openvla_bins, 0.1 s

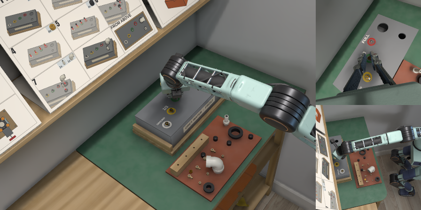R 63 -44 1363, 4 21 98, 99 -13 -1, 17. Base. Camera 1871, -10 -69 -71

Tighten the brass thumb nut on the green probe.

128 128 129 126 108 109 48 128 128 128
